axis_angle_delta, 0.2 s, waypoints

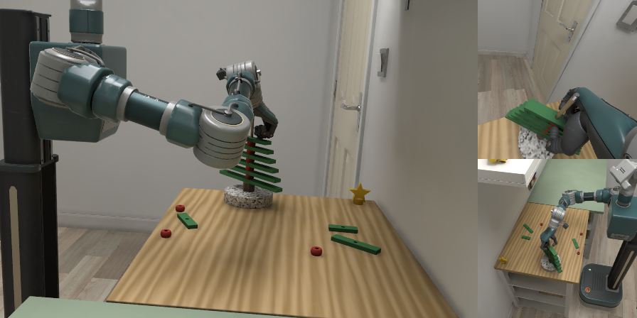R 439 223 176, -18 19 -97, 72 70 0, 22, tips 17 21 107, 17 73 108, 6 44 73, -10 41 62, -21 39 58. Base. Camera 470 -1115 409, -5 98 -21, 100 6 5

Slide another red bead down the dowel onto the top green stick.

position: 1.0 -1.7 1.8; rotation: 0.06 0.13 0.99 0.5; gripper: 2.2; thumb: 0.0 0.0 0.0; index: 0.0 -0.1 0.0; middle: 0.0 0.0 0.1; ring: 0.0 0.0 0.1; little: 0.0 0.0 0.1
base: 0.0 0.0 0.0
